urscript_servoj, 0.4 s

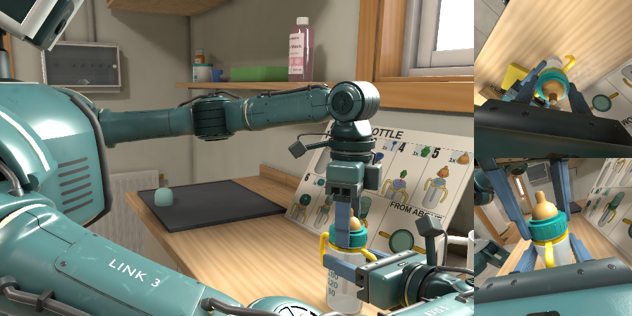R joints 66 26 -73 50 -24 84 -99, 533 -52 965, -30 95 -9, 95 30 1, 59. L joints 94 -3 -82 55 89 -97 -164, 533 -53 1010, 1 -1 -100, 67 74 0, 58. Torso joints 373. Base. Camera 230 -571 1244, 22 96 -19, 97 -22 0
servoj([1.1572, 0.4516, -1.2798, 0.8757, -0.4220, 1.4615, -1.7276]) # right
rq_move(118) # right
servoj([1.6476, -0.0570, -1.4393, 0.9540, 1.5574, -1.7014, -2.8652]) # left
rq_move(121) # left
set_torso([0.373])
set_base([0.000, 0.000, 0.0000])

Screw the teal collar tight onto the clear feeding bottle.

servoj([1.1579, 0.4509, -1.2807, 0.8746, -0.4238, 1.4633, -1.7292]) # right
rq_move(148) # right
servoj([1.6477, -0.0599, -1.4393, 0.9468, 1.5567, -1.7009, -2.8692]) # left
rq_move(93) # left
set_base([0.000, 0.000, 0.0001])
